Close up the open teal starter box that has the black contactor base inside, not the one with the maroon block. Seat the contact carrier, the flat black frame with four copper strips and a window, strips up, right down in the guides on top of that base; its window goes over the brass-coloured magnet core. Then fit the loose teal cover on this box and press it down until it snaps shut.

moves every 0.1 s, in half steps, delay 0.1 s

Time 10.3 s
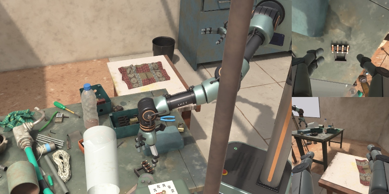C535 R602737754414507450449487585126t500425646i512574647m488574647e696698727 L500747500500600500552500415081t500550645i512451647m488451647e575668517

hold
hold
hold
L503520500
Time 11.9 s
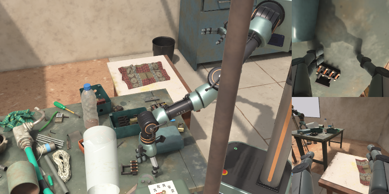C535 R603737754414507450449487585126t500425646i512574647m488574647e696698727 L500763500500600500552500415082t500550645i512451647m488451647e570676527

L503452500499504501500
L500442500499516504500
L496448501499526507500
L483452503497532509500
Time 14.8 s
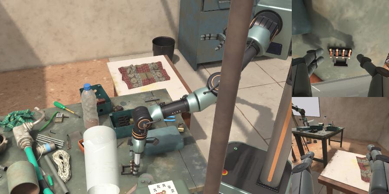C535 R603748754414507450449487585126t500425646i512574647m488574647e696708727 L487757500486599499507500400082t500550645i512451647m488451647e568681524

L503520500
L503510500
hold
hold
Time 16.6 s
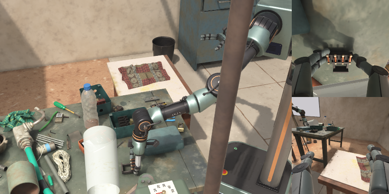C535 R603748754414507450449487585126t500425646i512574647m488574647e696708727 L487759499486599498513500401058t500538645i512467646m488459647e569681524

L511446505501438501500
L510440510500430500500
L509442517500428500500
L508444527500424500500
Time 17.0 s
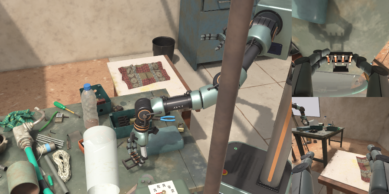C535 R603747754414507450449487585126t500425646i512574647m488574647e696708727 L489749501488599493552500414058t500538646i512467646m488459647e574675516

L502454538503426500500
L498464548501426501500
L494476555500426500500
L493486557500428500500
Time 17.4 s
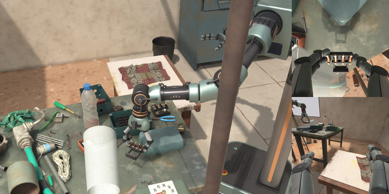C535 R603748754414507450449487585126t500425646i512574647m488574647e696708727 L490739508493599488588500453058t500538646i512467646m488459647e573672516

L488490561500426500500
L488494558500426500500
L488496558500428500500
L490498560500426500500
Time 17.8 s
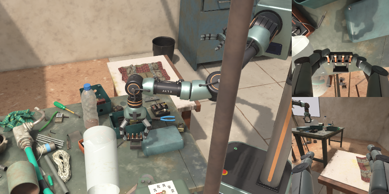C535 R603748754414507450449487585126t500425646i512574647m488574647e696708727 L487737520500599486600500504058t500538646i512467646m488459647e567681526

L490498560500426500500
L488498558500426500500
L488498558500426500500
L488498558499428501500
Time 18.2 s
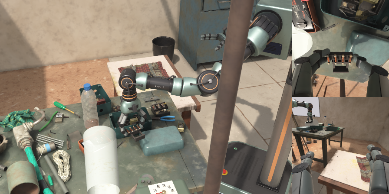C535 R603748754414507450449487585126t500425646i512574647m488574647e696708727 L485738532508599488585500553058t500538646i512467646m488459647e560685538

L490498557499428501500
L490496557500426500500
L490496557500428500500
L488498558500428500500
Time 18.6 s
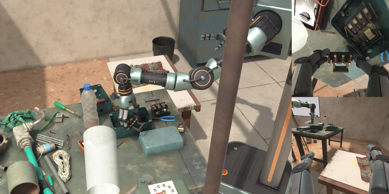C535 R603748754414507450449487585126t500425646i512574647m488574647e696708727 L482738544513599493546500589058t500538646i512467646m488459647e554684548

L490500557501426501500
L491500552501432501500
L492504548500438500500
L494508538500452500500t500486497i500503500m500516498
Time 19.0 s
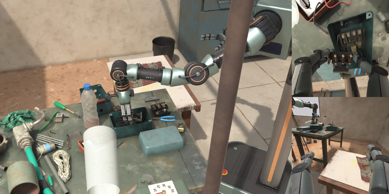C535 R603748754414507450449487585126t500425646i512574647m488574647e696708727 L480738555514599500502500600058t500538646i512467646m488459647e551683555

L496512533500470500500
L498512523500484500500
hold
hold
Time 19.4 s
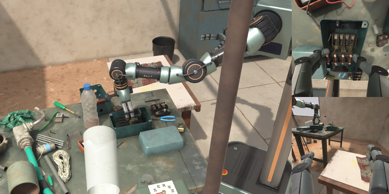C535 R603748754414507450449487585126t500425646i512574647m488574647e696708727 L478741563514599504472500596058t500538645i512467646m488459647e549683560

hold
hold
hold
L500508500500504500500
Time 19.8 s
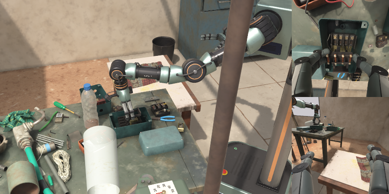C535 R603748754414507450449487585126t500425646i512574647m488574647e696708727 L478741564514599504471500596058t500538645i512467646m488459647e549683560

L499518501501506499500
L497524503501506499500
L499522501501504499500
L501518501500504500500
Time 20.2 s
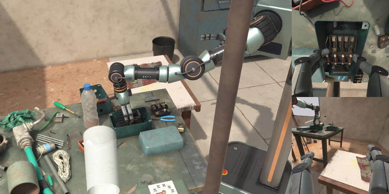C535 R603748754414507450449487585126t500425646i512574647m488574647e696708727 L477745564515599505475499597058t500538645i512467646m488459647e548681562

L503514500
L504514499
L504514499
L503514500
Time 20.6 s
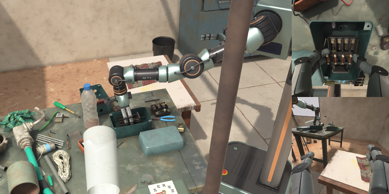C535 R603748754414507450449487585126t500425646i512574647m488574647e696708727 L477748564515599504476500597058t500538645i512467646m488459647e547680564

L503518500
hold
hold
hold
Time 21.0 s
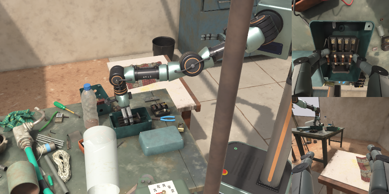C535 R603748755414507450449487585126t500425646i512574647m488574647e696708727 L477749564514599503476501597058t500538645i512467645m488459647e546678565

L503506500
L503498500
L504498499
L504498499
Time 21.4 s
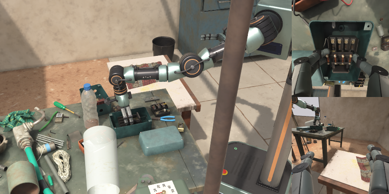C535 R603748754414507450449487585126t500425646i512574647m488574647e696708727 L477748564515599503476501597058t500538645i512467646m488458647e547679565

hold
hold
Li500492500m500517498
Li500490501
hold
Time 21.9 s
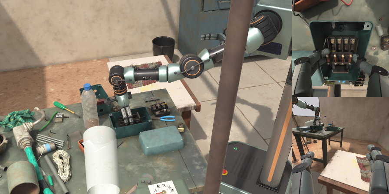C535 R603748754414507450449487585126t500425646i512574647m488574647e696708727 L477748564515599504476500597058t500538645i512467646m488458647e547680564

Li500490500
hold
Li500499499
Li500502499m500511499
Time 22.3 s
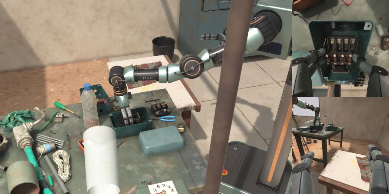C535 R603748754414507450449487585126t500425646i512574647m488574647e696708727 L477749564515599504476500597063t500537645i512456647m488458647e547680564

hold
hold
Lm500513499
Lt500489498
Lm500514499
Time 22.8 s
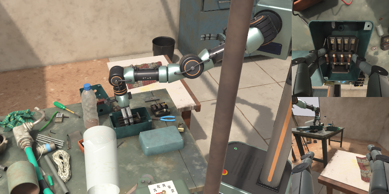C535 R603748754414507450449487585126t500425646i512574647m488574647e696708727 L477749564515599504476500597062t500536645i512458646m488456647e547680564

hold
hold
hold
L504498499
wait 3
L504502499
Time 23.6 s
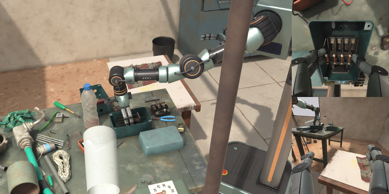C535 R603748754414507450449487585126t500425646i512574647m488574647e696708727 L477749564515599504476500597062t500536645i512458646m488456647e547680564

L504506499
L504508499
L503508497
hold
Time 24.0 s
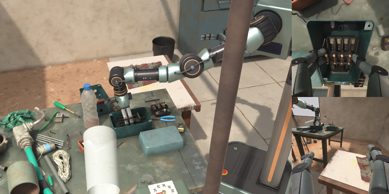C535 R603748755414507450449487585126t500425646i512574647m488574647e696708726 L477750564515599504476500597061t500536645i512458646m488456647e547680564

Li500501501m500508500
hold
Li500502502
Lt500492499i500502501m500506500
Lt500497500i500501500m500502500
Lt500501500i500499499m500499500
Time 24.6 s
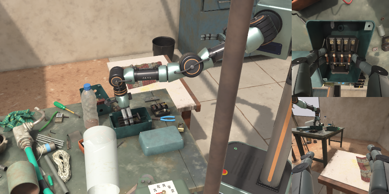C535 R603748755414507450449487585126t500425646i512574647m488574647e696708727 L477750564515599504476500597062t500536645i512458647m488456647e547679565

Lt500502500i500498499m500497500
Lt500503500i500496499m500496500
hold
Li500496500m500495500
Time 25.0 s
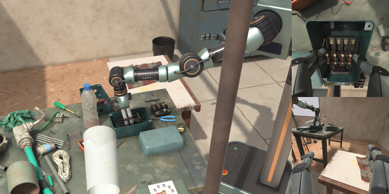C535 R603748755414507450449487585126t500425646i512574647m488574647e696708726 L477750564515599504476500597066t500540645i512457646m488456647e547679565

Li500495500m500494500
Li500495500
Li500494500m500493500
hold
L506498494
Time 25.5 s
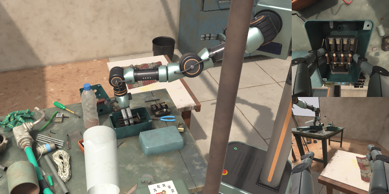C535 R603748755414507450449487585126t500425646i512574647m488574647e696708727 L477750564515599504476500597068t500540645i512455646m488454647e547679565

L504494493m500494499
L504488493i500497499
L504482493
Li500501500
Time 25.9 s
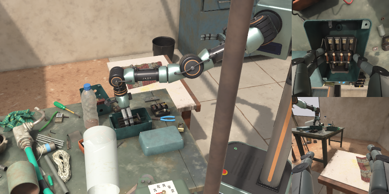C535 R603748754414507450449487585126t500425646i512574647m488574647e696708727 L477750564515599504476500597071t500540645i512452646m488452647e547680564

L504494499i500504501
Li500505501
Li500504500
hold
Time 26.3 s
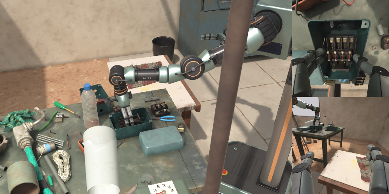C535 R603748754414507450449487585126t500425646i512574647m488574647e696708727 L477748563515599504476500597071t500540645i512454646m488450647e548681563

Lm500498500
R501494499 L504494499
R501486499e497490500 L503486500m500499500e499486501
R501474499e497476500 L501474499e497470503
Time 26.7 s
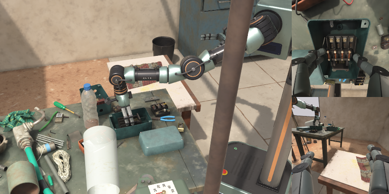C535 R603747754414507450449487585126t500425646i512574647m488574647e696708727 L477747563515599504476500597070t500540645i512456646m488450647e548681563

R501460499e497462500 L503458500t500504500m500502500e497458503
R501450499e501456501 L504448499m500505500e500456500
R503442500e506452503 L503442500t500504500m500507500e501454499
R503446500e503454503 L503448500e499454501
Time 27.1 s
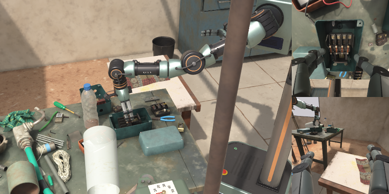C535 R603739754414507450449487585126t500425646i512574647m488574647e697701727 L477738563515599504476500597072t500543645i512456646m488452646e548674563

R501454499e497458500 L503454500e499454501
R501456499e496458499 L503454500e499454501
R501456499e496458499 L503454500e499454501
R501454499e497458500 L504456499e497454503
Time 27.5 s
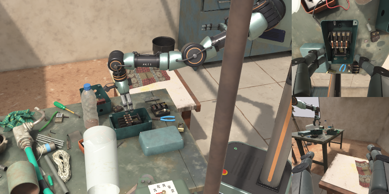C535 R603729754414507450449487585126t500425646i512574647m488574647e697692727 L477729563515599504476500597071t500544645i512456646m488456647e548665562

R501454499e497458500 L503454500e497452503
R503456500e494458500 L503456500e497454503
R503456500e494458500 L503454500e497454503
R501458499e494458500 L504458499e497454503
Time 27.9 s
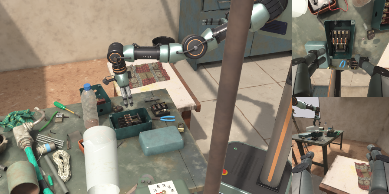C535 R603720755414507450449487585126t500425646i512574647m488574647e697683727 L477720563515599504476500597071t500544645i512456646m488456647e548656562

R501454499e496458499 L503454500e497452503
R501454499e494456500 L503456500e497452503
R501462499e490460499 L503462500e497452506
R501476499e487472499 L504476499e497462506
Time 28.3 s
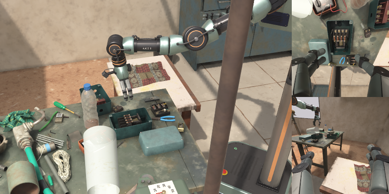C535 R603711754414507450449487585126t500425646i512574647m488574647e697673727 L477711563515599504476499597071t500544645i512456646m488456647e548647562

hold
hold
hold
hold
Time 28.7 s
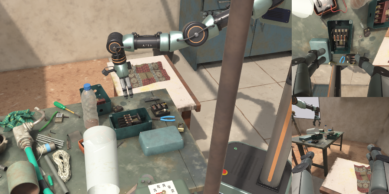C535 R602709754414507450449487585126t500425646i512574647m488574647e696670726 L477709563515599504476500597071t500544645i512456646m488456647e548643563

hold
L515504490499498507500t500505500i500495500m500495500
L527514484497498511500t500514500i500487500m500487500
L536520480496500513500t500521500i500479500m500480500
L539522477496500516500t500526500i500474500m500475500
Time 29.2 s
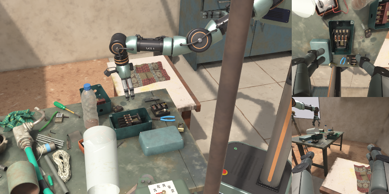C535 R602709755414507450449487585126t500425646i512574647m488574647e696670727 L479711562511599503475500597080t500549645i512452646m488452647e553649558

L549530472496498521500t500516500i500481500m500484500
L556534468493498524500t500508501m500490500
L562536465495498526500t500505499m500496499
L566542463493498527500t500503499
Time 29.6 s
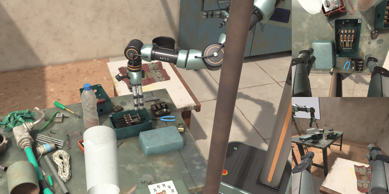C535 R603709754414507450449487585126t500425646i512574647m488574647e696670727 L488717556497600498474501597126t500572646i512426646m488429647e568659540

L567544462493498530500t500502499m500499500
L567548462493498530500
L570550462492500531500
L571556461492500531500
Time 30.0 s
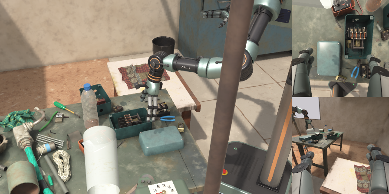C535 R603709754414507450449487585126t500425646i512574647m488574647e696670727 L501726548476597493473500596126t500575645i512426646m488426646e585653519

L571562461491498533500
L562562468493498530500
L542552479495498526500
L524536487496500516500
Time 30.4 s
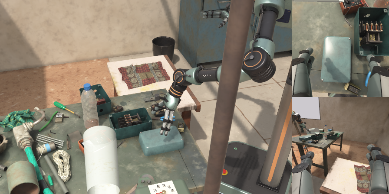C535 R603709754414507450449487585126t500425646i512574647m488574647e696670727 L513737542457590487472500596126t500575645i512426647m488426647e599649510

L508516494
L501502499499500501500
hold
hold
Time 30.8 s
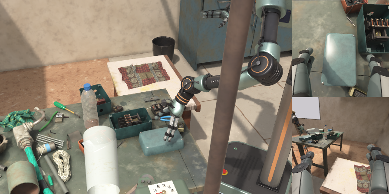C535 R603709754414507450449487585126t500425646i512574647m488574647e696670727 L517743540449585485472500596126t500575645i512426647m488426647e605654512

hold
L501518499
L501540499
L503552500
